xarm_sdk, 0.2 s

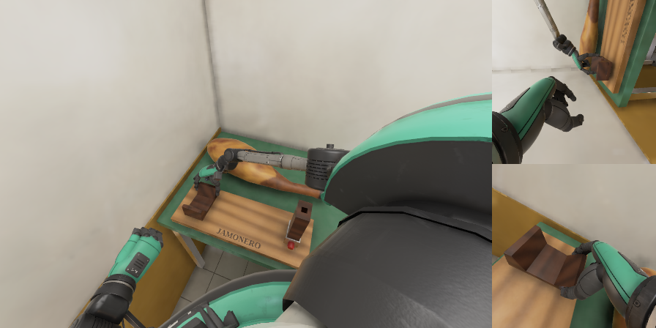R 519 -181 63, -12 20 -97, 83 56 1, 74, tips 15 4 124, 23 92 126, 5 92 125, -10 43 56, -22 42 51. L 374 64 211, 80 8 -60, -24 95 -19, 20, tips 15 -23 124, 15 -71 125, 7 -44 74, -10 -40 66, -22 -39 59. Base. Head -36 48. Camera 64 -47 724, 54 -39 -74, -59 -81 0
right.set_servo_cartesian([519.3, -181.5, 63.4, 179.3, -13.6, 124.5])
right.set_gripper_position(653)
right.move_thumb(14.7, 3.5, 124.5)
right.move_index(23.5, 92.4, 125.5)
right.move_middle(5.4, 92.2, 125.2)
right.move_ring(-10.2, 42.8, 55.9)
right.move_little(-22.0, 41.9, 50.8)
left.set_servo_cartesian([373.5, 64.5, 211.1, -162.1, 50.9, -151.7])
left.set_gripper_position(175)
left.move_thumb(15.2, -22.7, 124.3)
left.move_index(15.1, -71.2, 125.4)
left.move_middle(6.5, -43.8, 74.2)
left.move_ring(-9.8, -40.0, 66.0)
left.move_little(-21.8, -39.5, 59.3)
base.move(0.0, 0.0, 0.0)
head.move(-36.0, 48.0)

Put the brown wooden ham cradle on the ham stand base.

right.set_servo_cartesian([519.5, -182.3, 59.1, 179.5, -13.5, 124.7])
right.set_gripper_position(524)
right.move_thumb(17.8, 44.5, 118.6)
right.move_index(22.9, 71.8, 125.1)
right.move_middle(5.3, 70.6, 121.3)
right.move_ring(-10.5, 42.3, 55.6)
right.move_little(-21.6, 41.9, 50.7)
left.set_servo_cartesian([373.9, 64.8, 211.0, -162.1, 50.8, -151.7])
left.move_thumb(15.3, -22.6, 124.3)
left.move_index(15.1, -70.9, 125.4)
left.move_middle(6.5, -44.0, 74.3)
left.move_ring(-9.9, -40.0, 65.8)
left.move_little(-21.6, -39.5, 59.4)
base.move(0.0, 0.1, 0.0)
